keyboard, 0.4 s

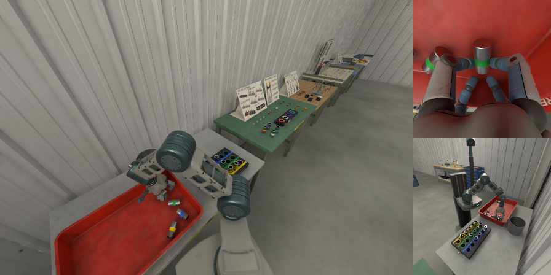R -236 729 429, 18 95 26, -23 -21 95, 40, tips 0 -31 157, 32 0 158, 0 28 156, -28 0 156. Base. Camera 1561, 0 63 78, 100 0 0

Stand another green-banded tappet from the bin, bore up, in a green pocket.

> r4 x22 thumb 0 4 0 index -4 0 0 middle 0 -4 0 ring 4 0 0
